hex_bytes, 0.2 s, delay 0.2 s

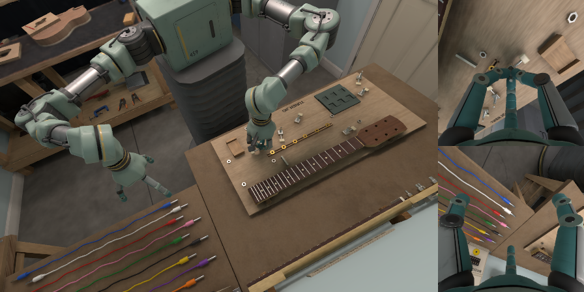R -321 572 240, 0 100 0, 84 0 54, 142, tips 0 -82 147, 71 41 147, -71 41 147. L 48 673 408, 0 100 0, -100 0 -9, 3, tips 0 9 146, 8 -5 146, -9 -5 146. Base. Camera 739, -14 84 52, 99 16 0

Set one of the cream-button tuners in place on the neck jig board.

8018087FC80080080000080080080080080080080080080075D5CE7AC7D688E59FFFF800800800800800800800800800800800800
